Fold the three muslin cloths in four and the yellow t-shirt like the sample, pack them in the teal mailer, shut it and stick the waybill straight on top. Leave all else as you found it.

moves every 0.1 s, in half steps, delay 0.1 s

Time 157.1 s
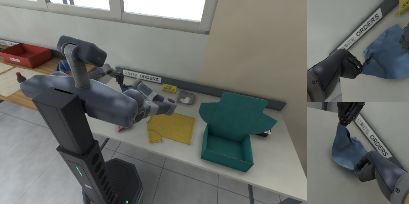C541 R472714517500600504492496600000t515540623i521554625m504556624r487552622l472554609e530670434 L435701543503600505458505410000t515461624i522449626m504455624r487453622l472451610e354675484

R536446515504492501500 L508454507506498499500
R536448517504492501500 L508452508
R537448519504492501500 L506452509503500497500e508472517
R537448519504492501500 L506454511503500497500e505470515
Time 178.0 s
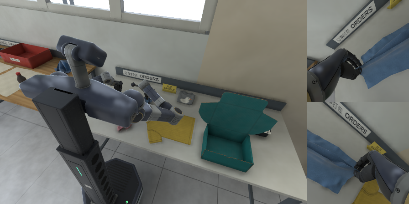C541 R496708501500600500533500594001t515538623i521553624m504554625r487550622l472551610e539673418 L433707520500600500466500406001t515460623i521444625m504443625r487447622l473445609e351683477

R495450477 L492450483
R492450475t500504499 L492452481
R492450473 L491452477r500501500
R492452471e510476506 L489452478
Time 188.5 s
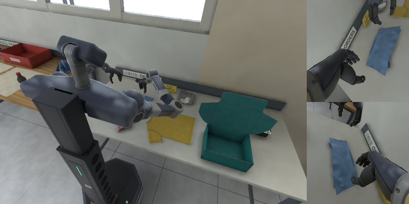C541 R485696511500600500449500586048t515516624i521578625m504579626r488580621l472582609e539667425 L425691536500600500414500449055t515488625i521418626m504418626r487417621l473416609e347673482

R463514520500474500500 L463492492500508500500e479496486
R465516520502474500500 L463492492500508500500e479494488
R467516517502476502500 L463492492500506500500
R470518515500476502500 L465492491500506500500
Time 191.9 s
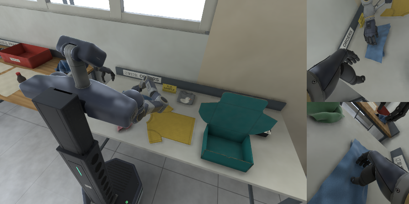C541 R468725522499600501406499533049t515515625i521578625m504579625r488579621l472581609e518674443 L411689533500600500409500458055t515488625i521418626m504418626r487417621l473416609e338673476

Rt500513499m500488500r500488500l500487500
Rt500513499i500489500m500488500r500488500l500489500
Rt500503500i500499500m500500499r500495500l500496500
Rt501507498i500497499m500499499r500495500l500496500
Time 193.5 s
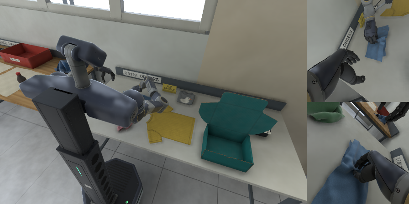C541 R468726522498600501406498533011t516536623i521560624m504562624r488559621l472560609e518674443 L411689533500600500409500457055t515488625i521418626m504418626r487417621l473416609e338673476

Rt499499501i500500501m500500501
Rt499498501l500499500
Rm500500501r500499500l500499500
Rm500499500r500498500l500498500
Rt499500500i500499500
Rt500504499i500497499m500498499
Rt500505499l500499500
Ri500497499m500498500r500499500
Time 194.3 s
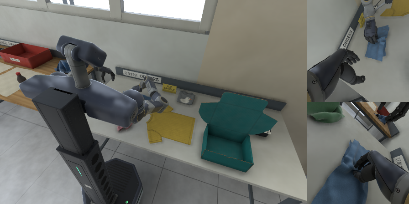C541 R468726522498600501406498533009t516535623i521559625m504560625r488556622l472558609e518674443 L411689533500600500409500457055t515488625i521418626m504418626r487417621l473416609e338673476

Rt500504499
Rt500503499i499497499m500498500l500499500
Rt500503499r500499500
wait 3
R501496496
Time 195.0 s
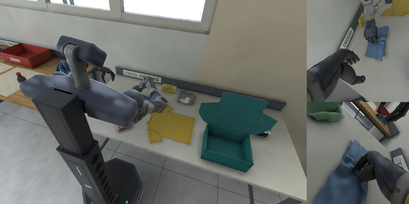C541 R468726522498600501406498533003t516539622i520557624m504558624r488554622l472556609e518674443 L411689533500600500409500457055t515488625i521418626m504418626r487417621l473416609e338673476

R502488498
R502476498
R500468498i500498500
R500466498500500498500
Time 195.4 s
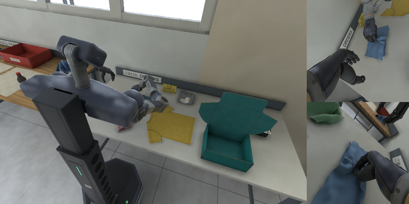C541 R468722522498600501406498533001t516541622i520556624m504557624r488554622l472556609e518673443 L411689533500600500409500457055t515488625i521418626m504418626r487417621l473416609e338673476

R502466498r500499500l500499500e506478509
R499466496t500502500m500499500
R502466498
R502466498
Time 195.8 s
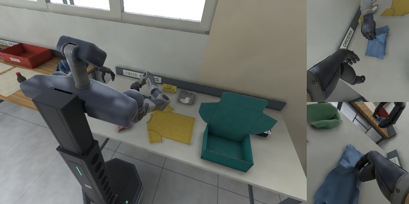C541 R468714522499600501406499533000t516541622i520555624m504557624r488553622l472555609e520669444 L411689533500600500409500457055t515488625i521418626m504418626r487417621l473416609e338673476

R500468498i500498499m500499500r500499500l500499500
R500474498t500502499
R499482496500500498500
R501490496i500497500
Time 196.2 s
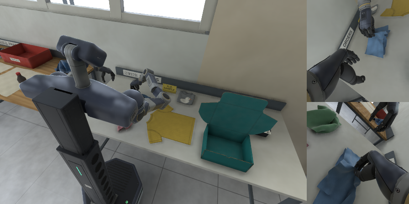C541 R468709522500600500406500533000t516541622i520555624m504556624r488552622l472554609e521667445 L411689533500600500409500457055t515488625i521418626m504418626r487417621l473416609e338673476

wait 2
Rt500503500m500499500r500499500
hold
Rl500499500
Rt500504499i500496499m500498500r500499500l500498500
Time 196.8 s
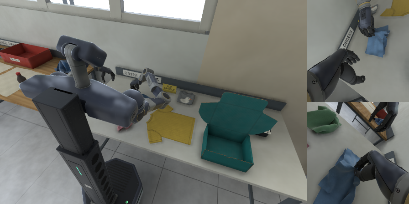C541 R468709522500600500406500533000t515541623i521555625m504555625r488551622l472554609e521666445 L411689533500600500409500457055t515488625i521418626m504418626r487417621l473416609e338673476

Rr500499500
hold
Rt501505498i500495498r500499500l501499500
Rm500498499r500499500
hold
Rt500505499
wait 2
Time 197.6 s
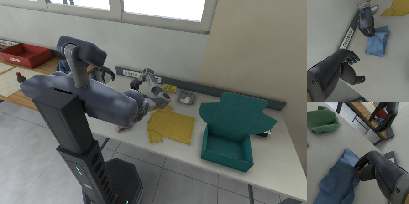C541 R468709522500600500406500533000t515541623i521555625m504554624r488550622l473552609e521666445 L411689533500600500409500457055t515488625i521418626m504418626r487417621l473416609e338673476

hold
hold
hold
R500504498r500499500
R502512498
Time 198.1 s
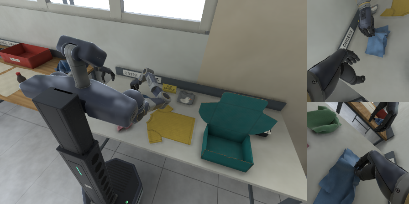C541 R468709522500600500406500533000t515541623i521555625m504554624r488550622l473552609e521667445 L411689533500600500409500457055t515488625i521418626m504418626r487417621l473416609e338673476

R502522498
R502528500
R502530498
R502530498
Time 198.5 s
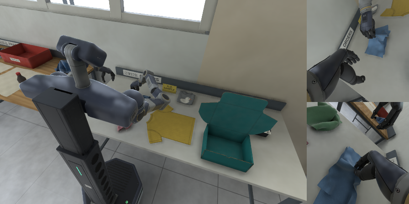C541 R468714522500600500406500533000t515541623i521555625m504554624r488549622l473552609e520668444 L411689533500600500409500457055t515488625i521418626m504418626r487417621l473416609e338673476

R503532497
R503530497e494506501
R502522500e495502503
R500514500e495502503
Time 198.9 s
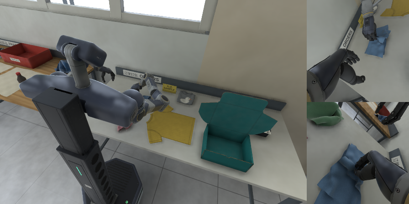C541 R468721522500600500406500533000t515541623i521555625m504554624r488549622l473552609e519671444 L411688533500600500409500457055t515488625i521418626m504418626r487417621l473416609e338673476

R499508496
hold
hold
R502498498
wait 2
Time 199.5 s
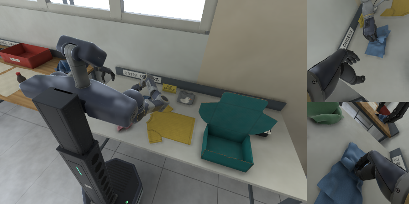C541 R468722522500600500406500533000t515541623i521555625m504554624r488549622l473552609e519671444 L411689533500600500409500457055t515488625i521418626m504418626r487417621l473416609e338673476

Rt500502499i500498499m500501500r499503500l499502501
Rt500490501i500508501m500511502r499511501l499509502
Rt500478501i500518500m500522501r500522501l498523501
Rt500474501i500523500m500519500r500524500l500522500
Rm500512499r501516499
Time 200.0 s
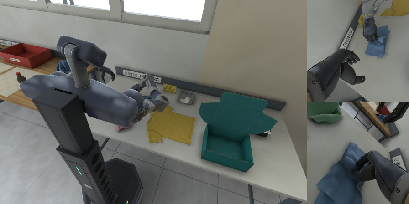C541 R468722522500600500406500533014t515534624i521561626m504564626r487559622l471561611e519671444 L411689533500600500409500457055t515488625i521418626m504418626r487417621l473416609e338673476

Ri500509500m500508500r501509499l502509499
Rm500505500r500506500l501507499
Rr500505500
hold
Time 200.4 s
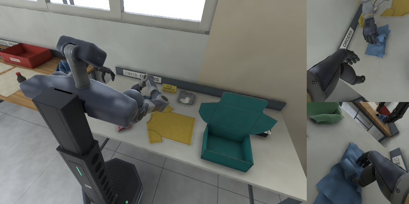C541 R468722522500600500406500533049t515515624i521579625m504579625r488578622l473580610e519671444 L411689533500600500409500457055t515488625i521418626m504418626r487417621l473416609e338673476

hold
hold
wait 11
R500488498
R502476498
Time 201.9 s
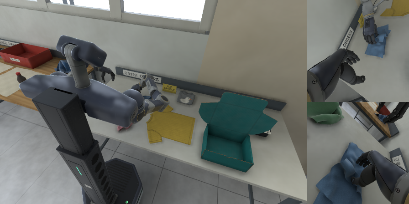C541 R468722522500600500406500533050t515515624i521579625m504579625r488580622l472582609e519671444 L411689533500600500409500457055t515488625i521418626m504418626r487417621l473416609e338673476

R503462497
R503452497
R505446495
R509448494500502500500
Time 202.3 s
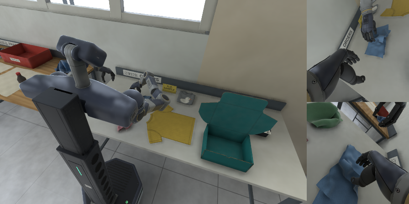C541 R469714522500600500406500533050t515515624i521579625m504579625r488580622l472582609e521668444 L411689533500600500409500457055t515488625i521418626m504418626r487417621l473416609e338673476

R511456494500512500500
R512466491500524502500e525490484
R516470488500528502500
R519470484500528500500
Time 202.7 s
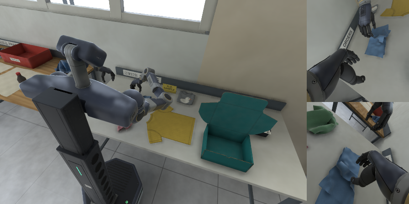C541 R471705521500600501409500542050t515515624i521579625m504579625r488580622l472582609e524666442 L411689533500600500409500457055t515488625i521418626m504418626r487417621l473416609e338673476

R524472478500530500500
R528474478500530500500
R529478475498528500500
R533478472498528500500
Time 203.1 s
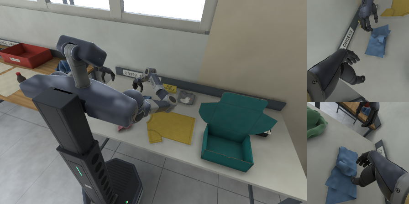C541 R477699517500600501423500563050t515515624i521579625m504579625r488580622l472582609e532666434 L411689533500600500409500457055t515488625i521418626m504418626r487417621l473416609e338673476

R536480468500528500500e533496462
R539482465500528500500
R543486462500528500500
R545490462500528500500
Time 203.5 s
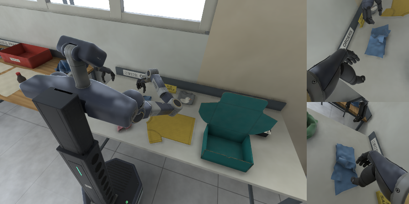C541 R484695511500600500436500577050t515515624i521579625m504579625r488580622l472582609e538666427 L411689533500600500409500457055t515488625i521418626m504418626r487417621l473416609e338673476

R541492464500526500500
R538494467500522500500
R529498473498516500500
R520498481498510500500e510496479
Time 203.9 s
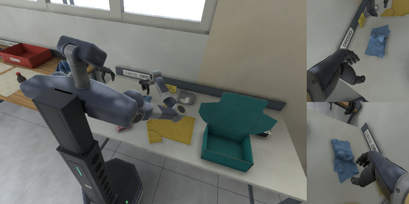C541 R493694503500600501452499588050t515515624i521579625m504579625r488580622l472582609e542668417 L411688533500600500409500457055t515488625i521418626m504418626r487417621l473416609e338673476

R510498490
R503498495500502498500
hold
hold
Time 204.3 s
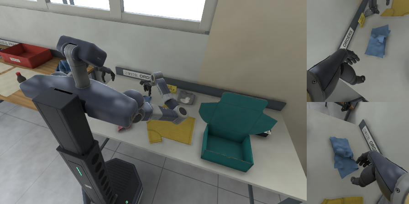C541 R496693501500600500457500590050t515515624i521579625m504579625r488580622l472582609e544667414 L411689533500600500409500457055t515488625i521418626m504418626r487417621l473416609e338673476

R499500506500502500500t500505500i500496500m500496500r500496500l500497500 L513500501502496500500t500496500i500504500m500505500r500504500l500504500
R501502516500506500500t500506500i500495500m500495500r500495500l500496500 L526502505502492500500t500495500i500505500m500506500r500505500l500510500
R504506526502510500500i500495500r500495500l500496500 L541506508500490500500i500505500r500505500l500504500
R503508534502516500500t500501500i500499500m500501500r500496500l500496500 L551508509500486500500t500496500i500505500m500506500r500505500l500504500
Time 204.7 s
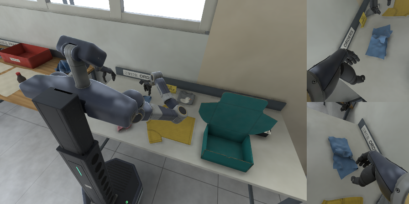C541 R496694504500600500460500592042t515519624i521575625m504575625r488576622l472579609e543667416 L415689534501600500411501454047t515485625i521422626m504423626r487421621l473422609e341673478

R503512540500518502500t500504500i500497500m500499500l500497500 L560512511500482500500t500496500i500505500r500505500l500502500
R501514543500520502500t500501500i500498500m500497500 L564516513500480500500t500496500e536494525
R503516542502522500500t500503500m500498500 L562520513502480500500t500497499m500502499e536496523
R502520538502522500500t499500500m500498500 L558524512502480500500t500493499i500504499m500502499
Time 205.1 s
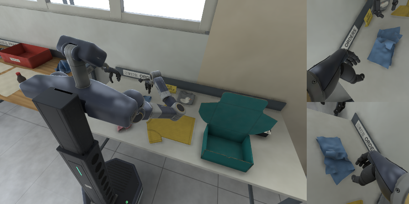C541 R497697513499600500473500596037t515521624i521572625m504574625r488573622l472575609e540667422 L428692537500600500418500442038t515480625i521427626m504428626r487426621l472425609e349673483

R501522534502522500500 L554526511502478500500t500499500i500501500m500500499
R501524533502522500500t500499500 L549528510502478500500m500499500
R502524528502520500500 L542530507502480500500i500498500
R501526524502520500500 L538532506502480500500i500499500
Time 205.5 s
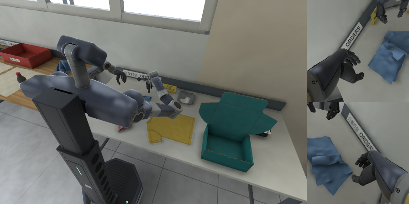C541 R497702521499600501490499599036t515521624i521572625m504573625r488573622l472575609e536669427 L440699540501600501429501430035t515478624i521429625m504428625r487427621l472425609e357674486

R500528520502522500500e485504518 L532534505502480500500
R499530515502522500500 L525534503500480498500
R500530510502522500500 L519536502500478498500
R499532506500520500500 L515538501502480500500
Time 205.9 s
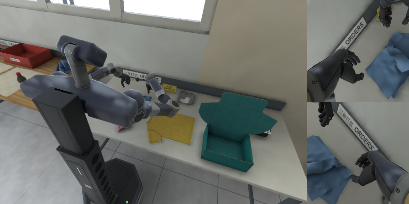C541 R498708525500600502504498600036t515521624i521572625m504573625r488573622l472575609e534670429 L446705542501600501439501421036t515479625i521428625m504428625r487427621l472425609e362676486

R500534502500516500500 L508540500502484500500e513512495
R500536500500510500500 L504540499500488500500
R500536498 L502540498500492500500
R500534498 L500540498
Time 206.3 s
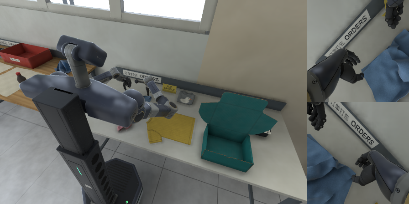C541 R498716527500600502516498599036t515521624i521572625m504573625r488573622l472575609e531673430 L449714542501600501449502414036t515479625i521428625m504428625r487427621l472425609e365680485

R500526498 L498530498
R498520498 L497522497
R500516498 L498516498
R500514498 L500516498
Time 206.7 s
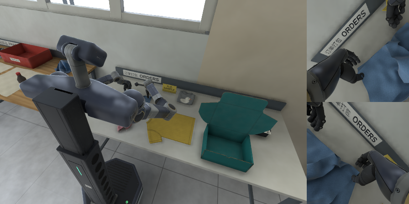C541 R498723527500600502516498599036t515521624i521572625m504573625r488573622l472575609e529677429 L448722542501600501451502413036t515479625i521428625m504428625r487427621l472425609e365683482

R500514498e500500502 L500514498
R500514498 L500512498
L500508498
L500504498
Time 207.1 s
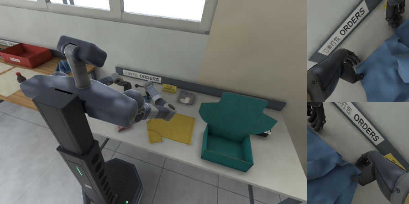C541 R498725527500600502516498599037t515521624i521572625m504573625r488573622l472575609e529677429 L448725542501600501451502413036t515479625i521428625m504428625r487427621l472425609e365685481

R500504498
Rt499500500
Rt499504500i500496500m500496500r500496500l500496500 Lt500496500i500504500m500504500r500504500l500504500
Ri500495500r500495500 Lt500495500i500505500r500505500
Rt500504500i500495500m500495500r500495500l500496500 Li500505500m500504500l500504500
